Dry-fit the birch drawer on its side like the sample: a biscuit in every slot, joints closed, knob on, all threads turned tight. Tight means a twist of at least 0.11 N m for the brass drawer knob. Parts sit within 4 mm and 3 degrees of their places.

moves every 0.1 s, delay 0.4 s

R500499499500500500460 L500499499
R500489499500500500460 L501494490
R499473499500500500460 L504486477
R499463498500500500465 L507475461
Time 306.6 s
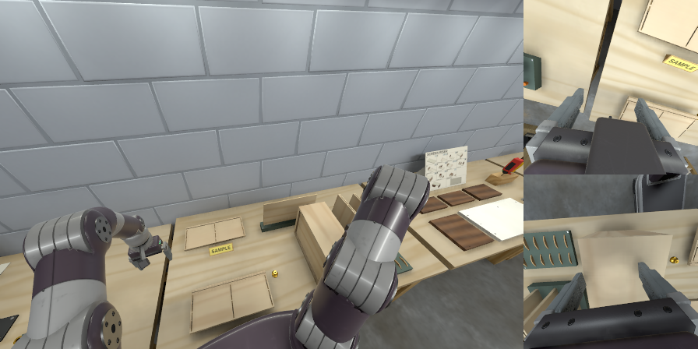C538 R590672342500600500407500463094e564558310 L395678333500600500593500536094e417571292 E478538

R499464497 L509466447
R500475497 L511462439
R500489498 L512461438
L513461438
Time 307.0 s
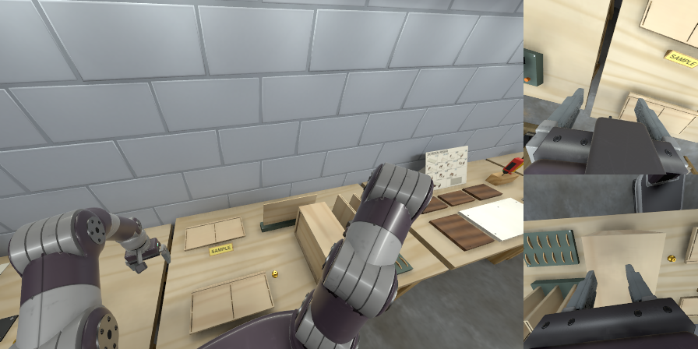C538 R590665342500600499407500463036e562555307 L396674327500600500593500536094e418567288 E478538

R500500500 L512462437
L508468436
L502477437
R499499499 L494488437e520490466
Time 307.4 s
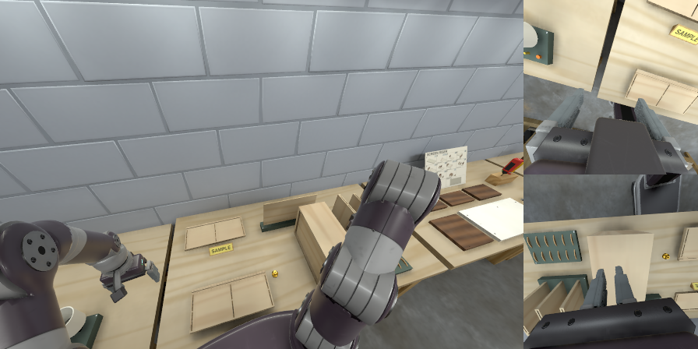C538 R590657342500600499407500463019e558551303 L401659304500600501593500536094e424551270 E478538

L487500438e510494479
L480513439e495499491
L474524439e478505497
L470530438e463509496
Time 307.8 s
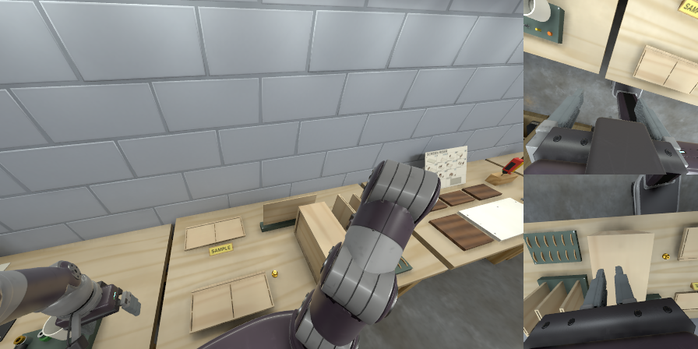C538 R590657342500600499407499463019e558551304 L403648278500600501593500536094e436541247 E478538

L469532438e454513490
L469533439e451517482
L470532441e452521475
L475527450e461520475
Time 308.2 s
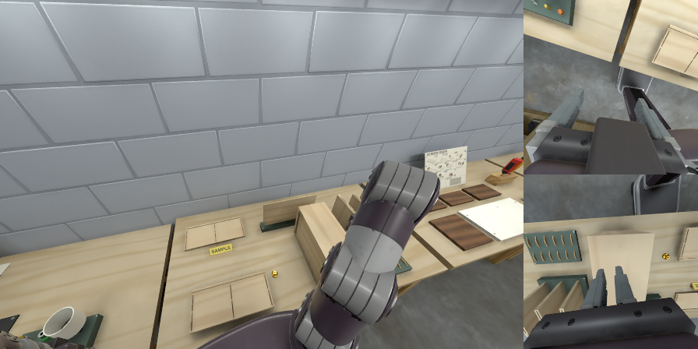C538 R590658342500600499407499463019e558551304 L395655253501600501593499536094e435541241 E478538

L482520463
L489512477
L496505490499499501500
hold
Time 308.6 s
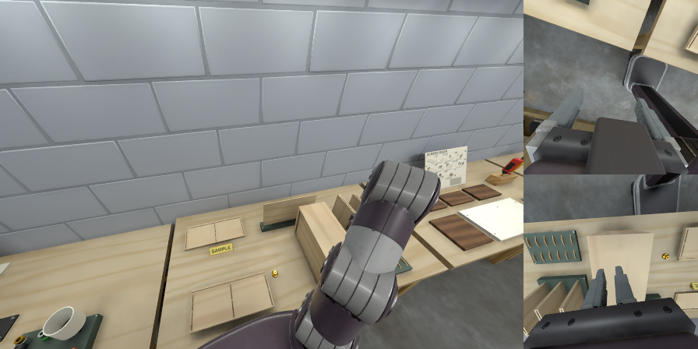C538 R590657342500600499407499463019e559551304 L384667230501600502593498536094e415547234 E478538

hold
hold
B500496503
B500485511
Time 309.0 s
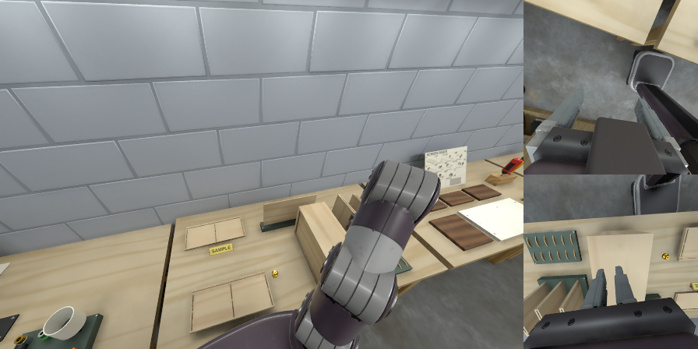C538 R590657342500600499407500463019e559551304 L380672222500600501593499537094e408552228 E478538

B500470522
B501456532
B501445539
B502440543
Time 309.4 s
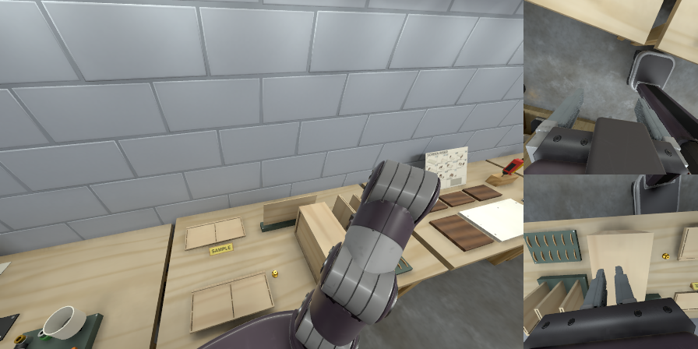C538 R590657343500600499407500463019e559551304 L380672222500600500593499537094e408552229 E478538

B502439544
B502443542
B501451537
B501462528
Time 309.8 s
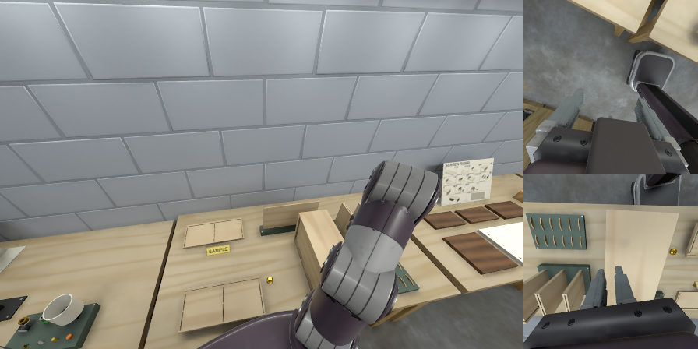C538 R591657343500600499407499463019e557551302 L381672223500600500593500537094e406552229 E478538

B500476517
B502490507
B510496501
B524493499
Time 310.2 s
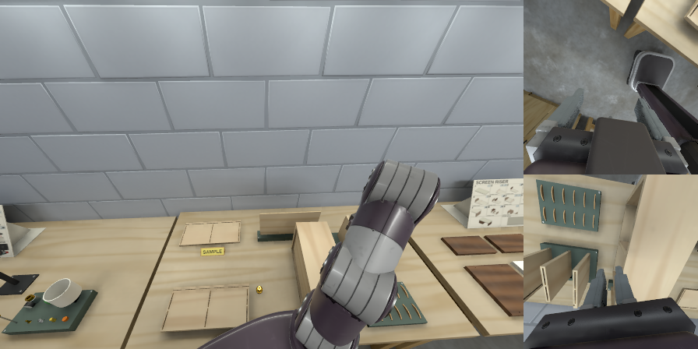C538 R589657342499600499407499463019e556551302 L379671222500600500593500537094e404552228 E478538

B539487500
L502498508 B549482500
B554480500
R502501503500500500500 B553480500
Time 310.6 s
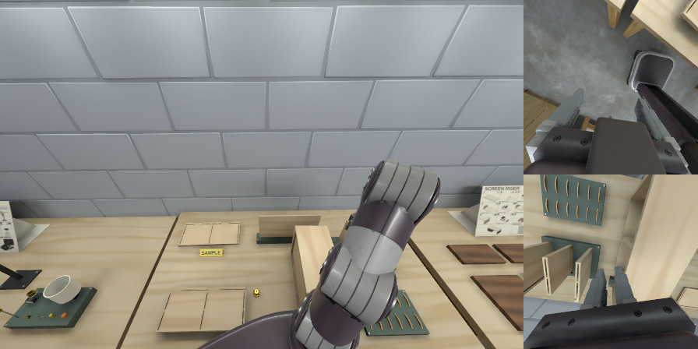C538 R589656343500600500407500463019e558550304 L379672223500600501593499537094e407552229 E478538

R500498497 L500500497500500500500 B546483500
B534487500
B519493500
hold
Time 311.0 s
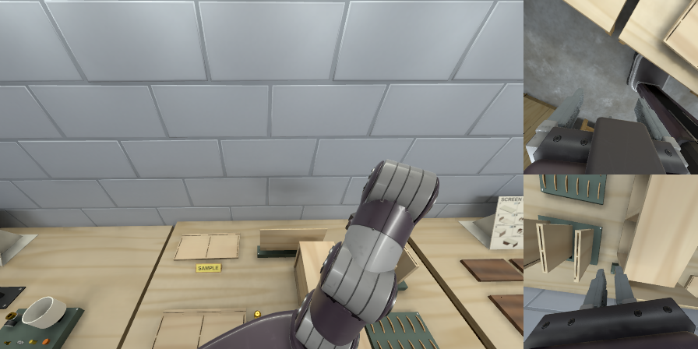C538 R590658342500600499407499463019e558551300 L380672222500600500593500537094e407552224 E478538

hold
hold
hold
hold
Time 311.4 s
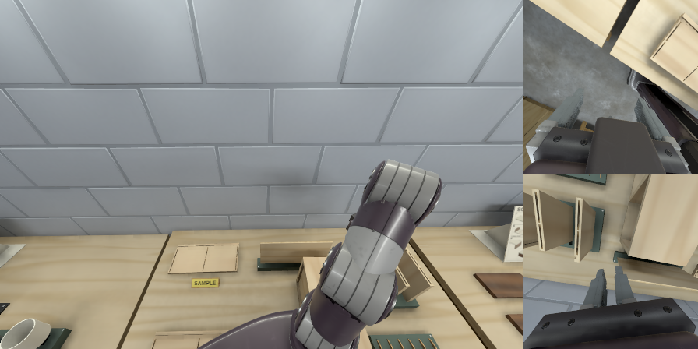C538 R590657341500600499407500463019e559550301 L380672221500600500593500537094e408552225 E478538

hold
hold
hold
hold
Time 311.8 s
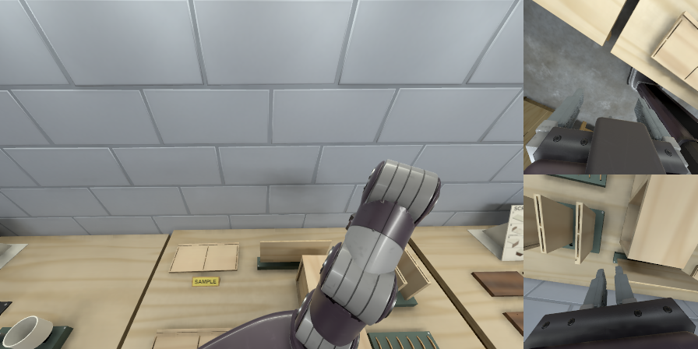C538 R590657343500600500407500463019e558551304 L380672222500600500593500537094e408552229 E478538

E495509
E482532
E465561
E454581
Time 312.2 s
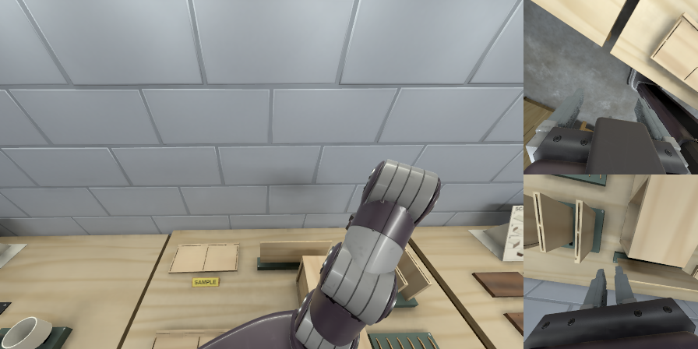C538 R590657342500600500407500463019e558551304 L380672222500600500593500537094e408552228 E478538

E454580
E467557
hold
hold
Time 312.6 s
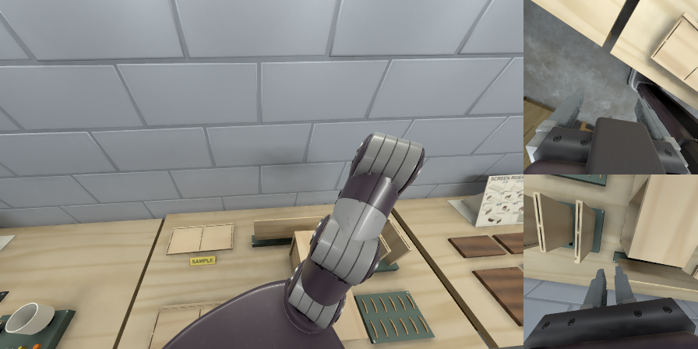C546 R580654351500600500410500456019e552547309 L380669214500600500590500544094e408549222 E474546

hold
hold
hold
hold
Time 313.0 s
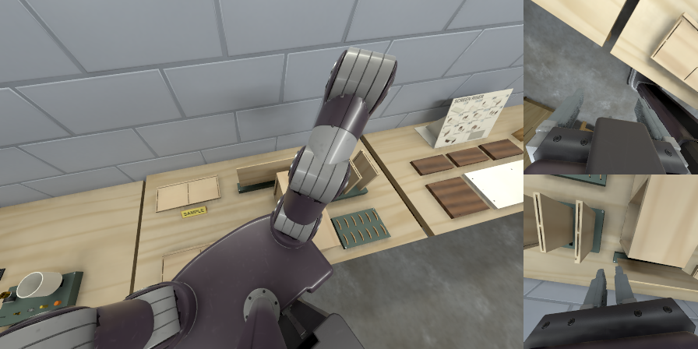C560 R563649364500600500417500444019e540543319 L384664201500600500583500556094e409544213 E466560

R512500490499504500500
R526500479498509499500
R540500467497515499500
R549501460496518498500
R553506457496517498500
R552513457496514498500
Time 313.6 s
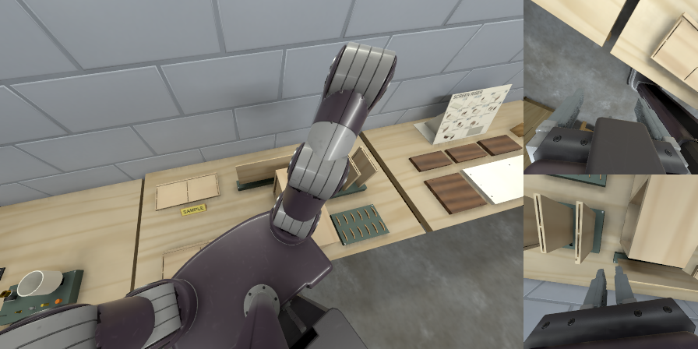C560 R564649363500600499416500445019e541543319 L384664201500600500583500556094e410544213 E466560

R550522459497510498500
R549529461498506498500
R547536463499503498500
R545541464
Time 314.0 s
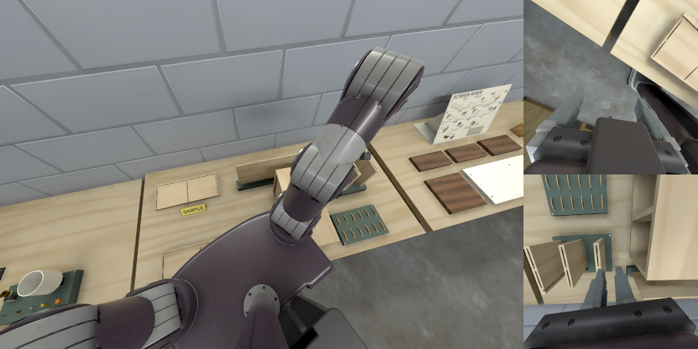C560 R582650348501600495406499465019e549543314 L384664201500600500583500556094e409544213 E466560

R545543464
R545542465
R545543464
R545543464
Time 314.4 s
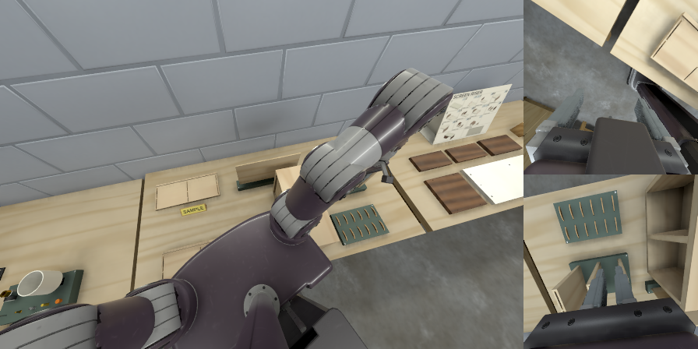C560 R602662331501600492403499475019e564551311 L384664201500600500583500556094e409544213 E466560

R544542465
R542541467
R533542474
R523541482
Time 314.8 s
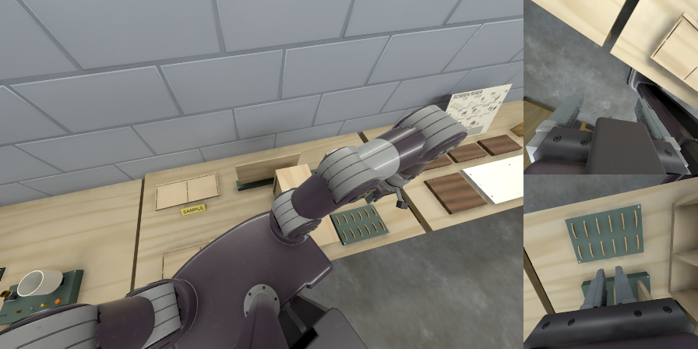C560 R620680316500600492403498476019e581566307 L384664201500600500583500556094e409544213 E466560

R512536491
R504529497
R500517500
hold
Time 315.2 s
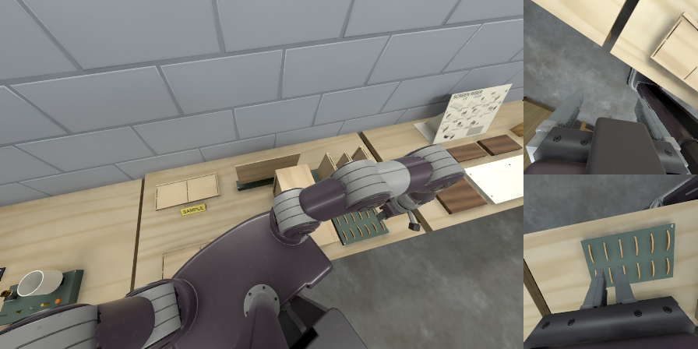C560 R637700302500600492403498476019e596589299 L383664201500600500583500556094e409544213 E466560

hold
hold
R499499501
hold
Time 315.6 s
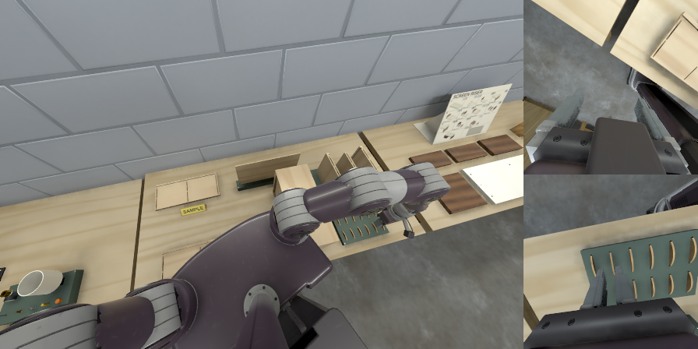C560 R639710300501600492403499475019e597596298 L383664201500600500583500556094e409544213 E466560

R498498502
hold
hold
hold
R498504495499501500500
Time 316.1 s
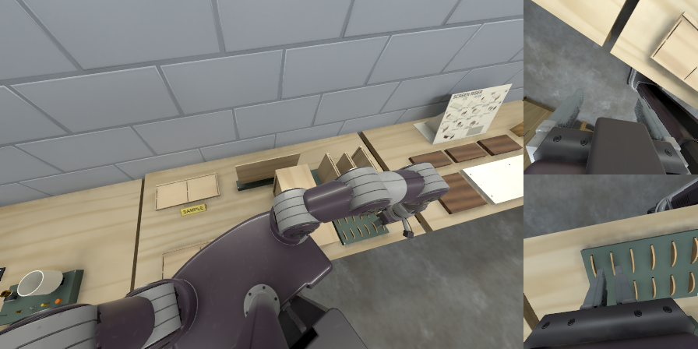C560 R640710301502600492403500475019e597596298 L383664201500600500583500556094e409544213 E466560

R498509490
R498511492
R499511497
R499512500
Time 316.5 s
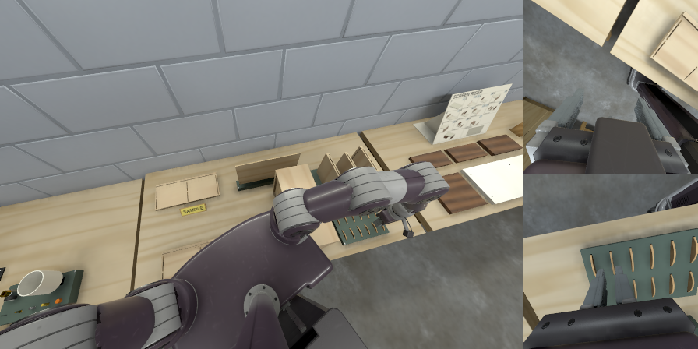C560 R639710301502600492403500475019e597596299 L383664201500600500583500556094e409544213 E466560

R500511501500500499493
R500506501
R499502500
hold
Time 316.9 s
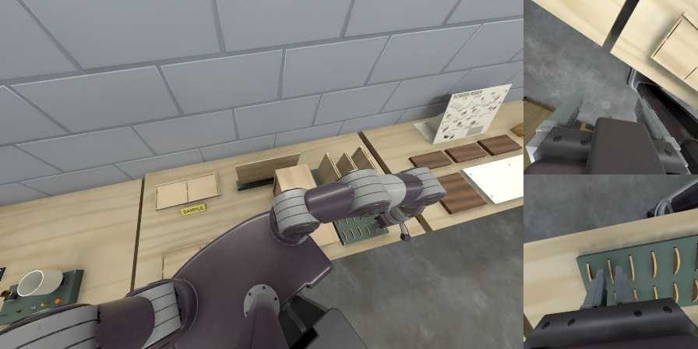C560 R639715298501600491403499476019e598600297 L383664201500600500583500556094e409544213 E466560

R499499500500500500488
hold
R499499501
hold
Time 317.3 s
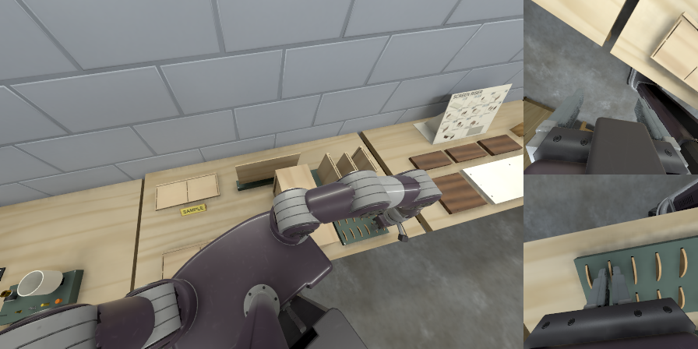C560 R639718298502600491403500476012e598603297 L383664201500600500583500556094e409544213 E466560

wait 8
R499499500
hold
hold
R500493500
R500486500
R497475501
R492466503500499501500
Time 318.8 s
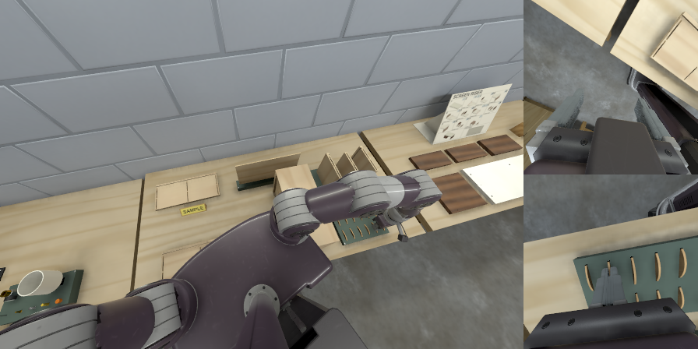C560 R639718298502600491403500476002e598603297 L383664201500600500583500556094e409544213 E466560

R480456507500495501500
R466451512500492502500
R454448515501490502500
R448448516501488503500
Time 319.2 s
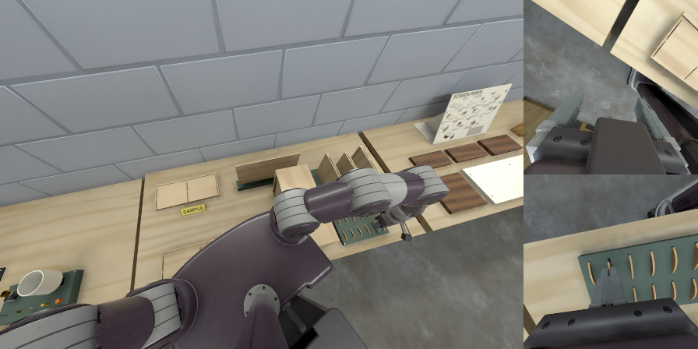C560 R638711298503600491403500476002e597598297 L383664201500600500583500556094e409544213 E466560

R444449517501487504500
R443452517501487505500
R441454517501486506500
R439457517502486507500
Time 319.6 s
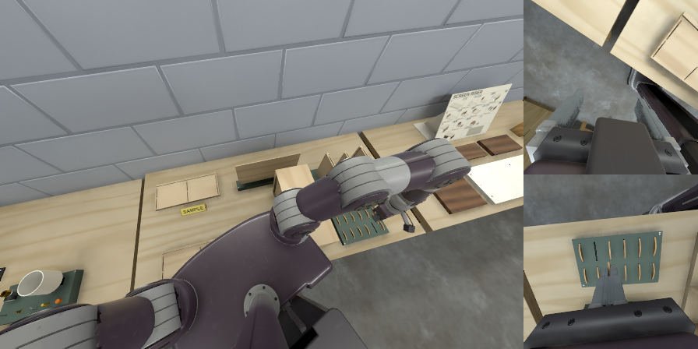C560 R625691303503600493406500465002e589576299 L383664201500600500583500556094e409544213 E466560

R437459516502484507500
R435462516502483508500
R433466516501481508500
R432469516501479509500
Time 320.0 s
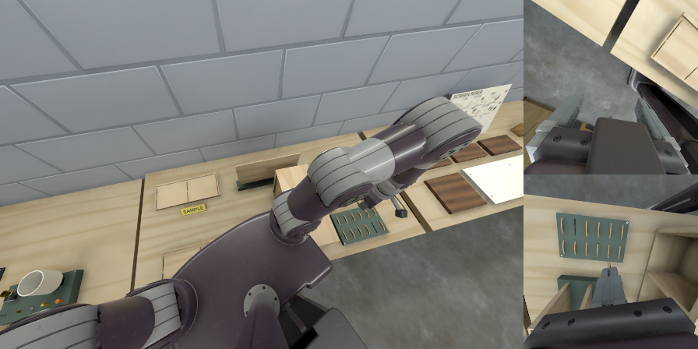C560 R602671310499600494415496447002e572555302 L384664201500600500583500556094e409544213 E466560

R430473516501475509500
R429477516500471509500
R428481516500467509500
R428485516499463509500
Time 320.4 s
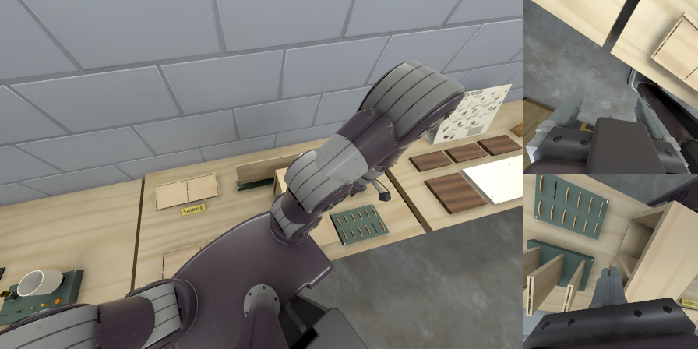C560 R575655317492599494432490428002e551540300 L384664201500600500583500556094e410544213 E466560

R428491516499460509500
R429496517498458509500e485497515
R430501517498456508500e484500526 Le498499499
R430506519499456507500
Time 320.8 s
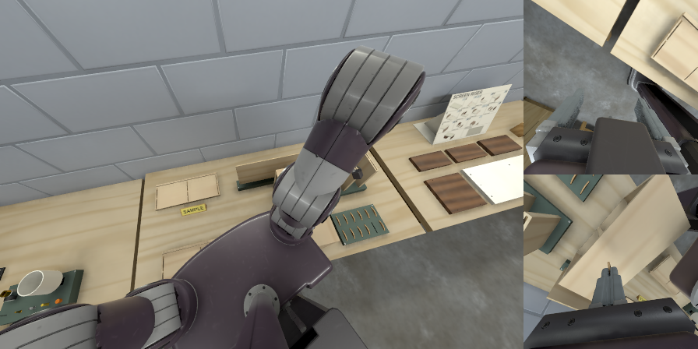C560 R547646323485598489469484406002e533534296 L384664201500600500583500556094e410544213 E466560

R430512520500459507500
R432516521500462506500
R434522522501464506500
R435527523503466506500
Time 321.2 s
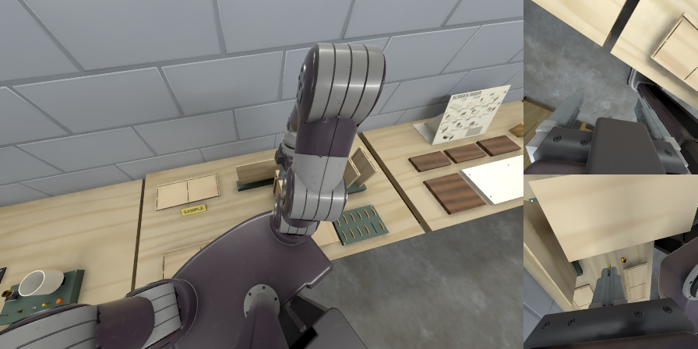C560 R514647332489596475538481409002e522535305 L384665201500600500583500556094e409545213 E466560

R437531524505469506500
R439535526507471505500
R442538527508472505500
R444542528509472505500
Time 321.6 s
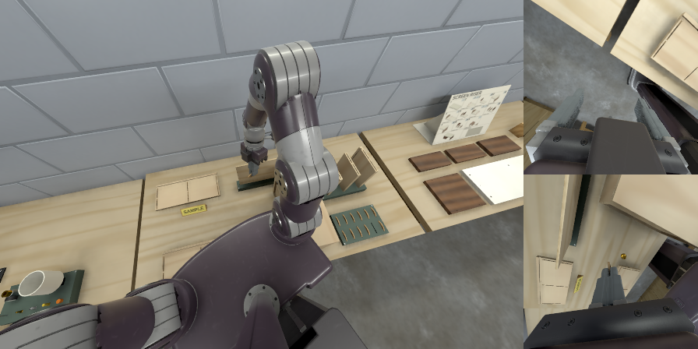C560 R490654339497596471575484436002e511541316 L384665201500600500583500556094e409545213 E466560

R446545529511473506500
R448547529512475506500
R451549530514476505500
R454552530515477504500
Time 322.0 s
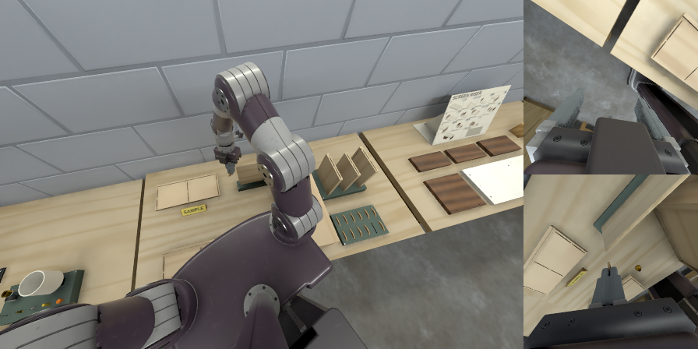C560 R462671351502598481597493477002e487559329 L384665201500600500583500556094e410545213 E466560

R461554525513481504500
R471554519510486503500
R483546512507491502500
R493533506
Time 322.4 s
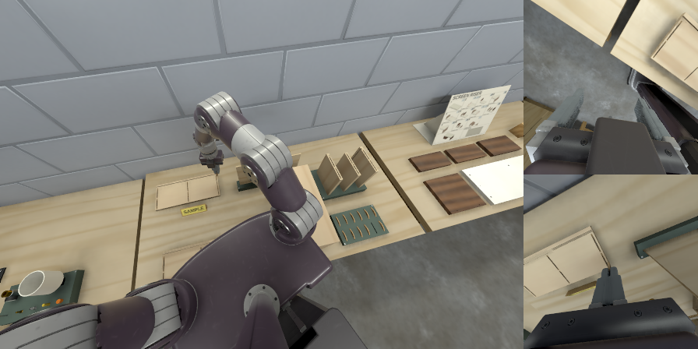C560 R445689362501600496600499507002e476574333 L384665201500600500583500556094e410545213 E466560

R499518501
hold
hold
R501500500
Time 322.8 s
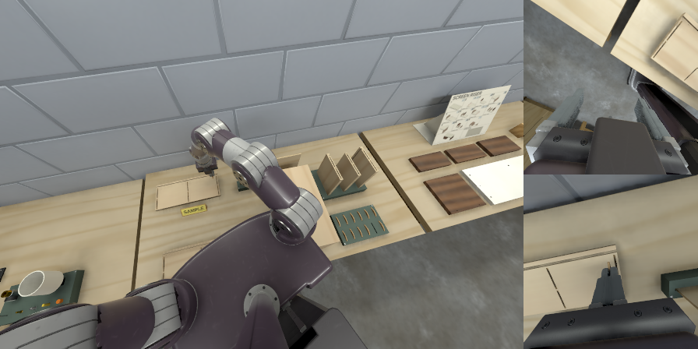C560 R434710369499600507597499524002e468596334 L384665201500600500583500556094e410545212 E466560

hold
hold
hold
hold
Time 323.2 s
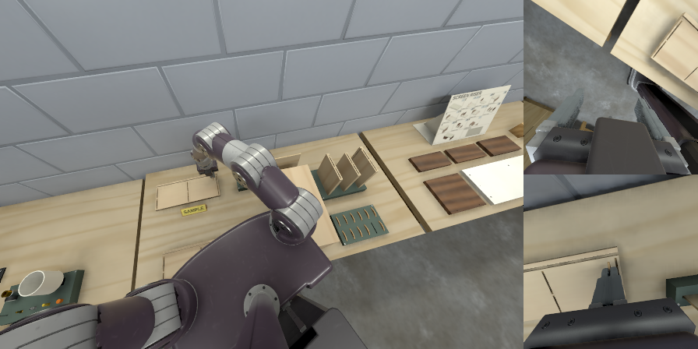C560 R434713369498600508597500525002e467600335 L384665201500600500583500556094e410545213 E466560

hold
hold
R502499499
R503499499
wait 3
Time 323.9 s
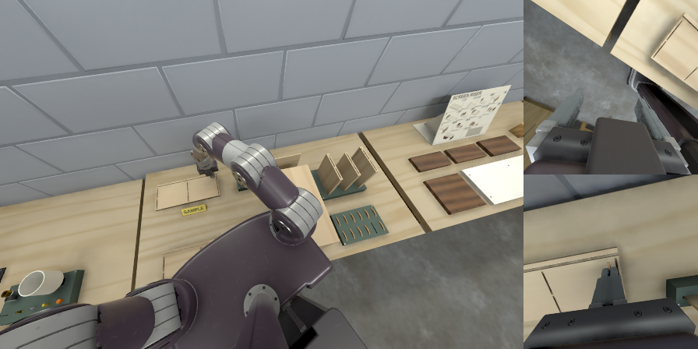C560 R434713369498600508597500525002e467600335 L384665201500600500583500556094e410545213 E466560

R508505498501499501500
R513510495
R511508496e500500503 Le501500500
hold
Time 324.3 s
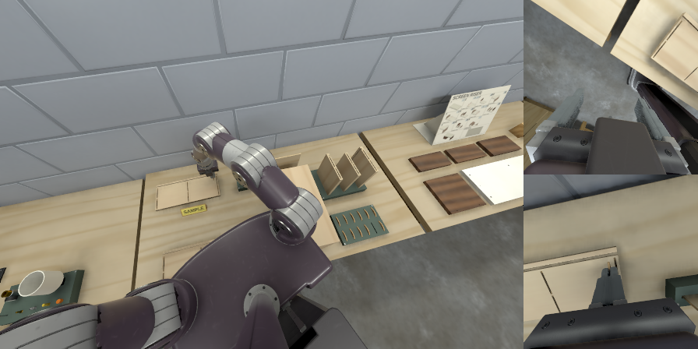C560 R434713369498600508597500525002e467600335 L384665201500600500583500556094e410545213 E466560

R502500500
hold
R502500499
R501504499
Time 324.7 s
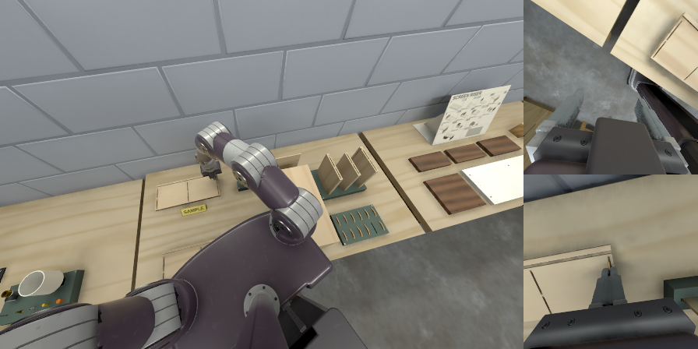C560 R438716367497600509597500526002e467600335 L384665201500600500583500556094e410545213 E466560

R501509500
R501511500500500500500
R501511500
R501510500
R502509500
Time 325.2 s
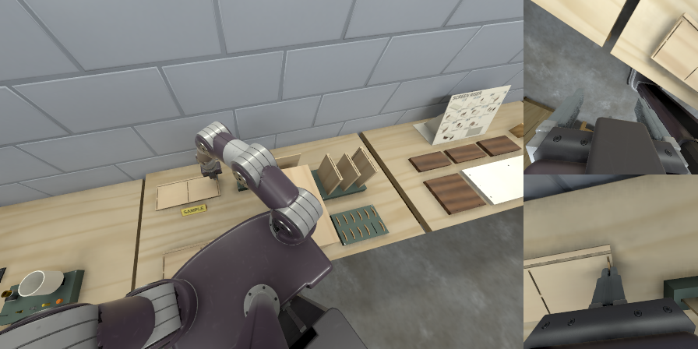C560 R438717367497600509597500526002e467600336 L384665201500600500583500556094e410545213 E466560

R502507499
R502507499
R502508499
R502509499
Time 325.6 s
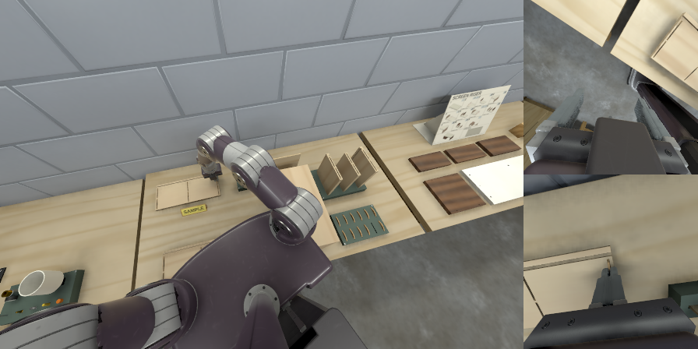C560 R437721368498600509597500526002e467605336 L384665201500600500583500556094e410545213 E466560

hold
hold
R502505499
R502501499499500500516
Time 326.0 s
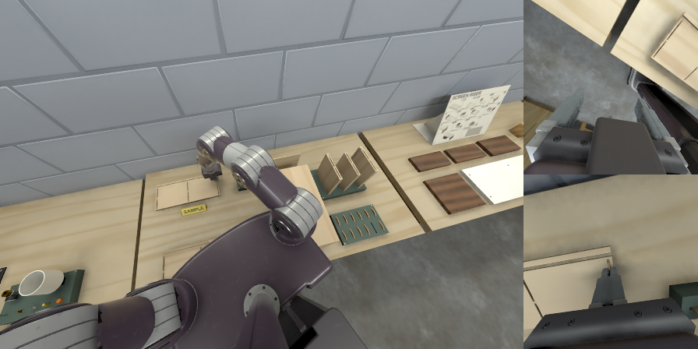C560 R437721368497600509597500526002e466605337 L384665201500600500583500556094e409545213 E466560

hold
R502500500500500500500
hold
R502497500
